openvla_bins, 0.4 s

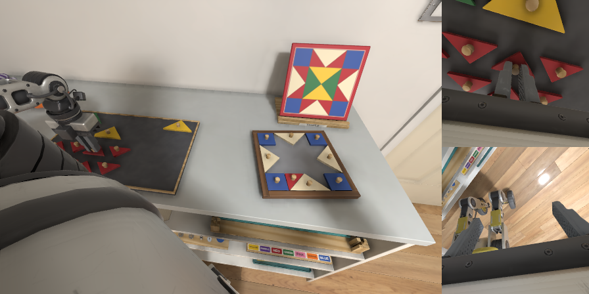R 378 195 87, 0 68 74, 78 46 -43, 110. L -405 1 573, -1 68 74, 99 8 -7, 13. Base. Head 39 47. Camera 1255, 0 -68 -74

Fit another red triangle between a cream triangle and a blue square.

128 128 128 128 128 128 255 134 116 113 128 129 129 1 128 128 128 128 128
